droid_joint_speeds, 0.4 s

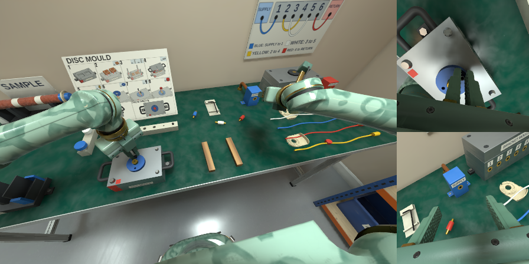R joints 77 75 -72 129 54 -93 -69, 553 -389 173, 76 -32 -56, -39 -92 -1, 77. L joints 85 41 -78 116 119 -119 -25, 452 156 85, 0 0 -100, 67 -75 0, 9. Torso joints 239. Base. Head -12 51. Camera 184 -16 487, 62 -13 -78, -21 -98 0

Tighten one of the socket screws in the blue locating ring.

[0.00, 0.00, 0.00, 0.01, 0.01, -0.01, 0.00, 0.30, -0.23, -0.09, 0.29, -0.02, 0.08, -0.34, -1.76, 1.00, -0.002, 0.000, 0.000, 0.000, 0.00, 0.00]
